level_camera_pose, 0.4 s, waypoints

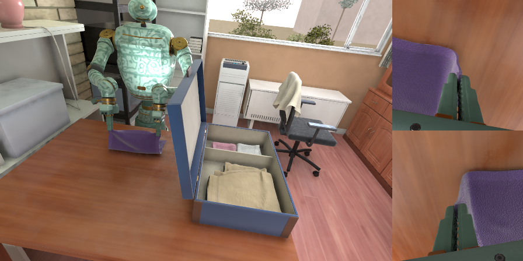R -393 578 908, 5 93 -36, 5 35 93, 4. L -146 584 896, 1 93 -36, -4 -36 -93, 4. Base. Camera 709, 5 52 85, 100 -9 0
R402644477505593464505535593004 L464646474501593464496464407004 B500500500

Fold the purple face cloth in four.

R403651488505591460504540592001 L464652485500591460496460409002
